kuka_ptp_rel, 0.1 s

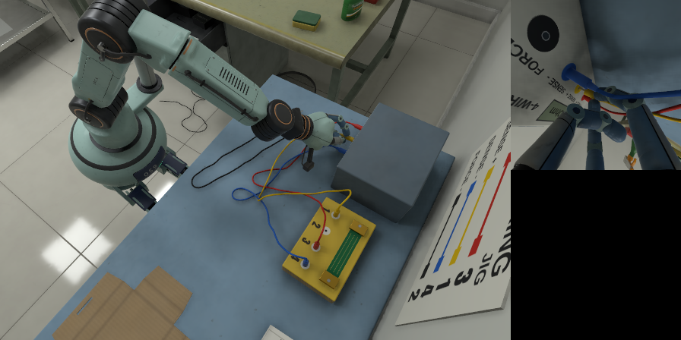R joints -17 19 99 81 25 147, 598 298 44, 49 63 -61, -86 45 -22, 15, tips 0 28 101, 9 0 144, -9 3 145. Torso joints 55. Base. Camera 723 -209 744, -33 37 -87, 81 58 -6

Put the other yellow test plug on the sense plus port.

PTP_REL {A1 0.14, A2 0.09, A3 -0.32, A4 -0.49, A5 0.16, A6 0.47}
GRIP(0.6)
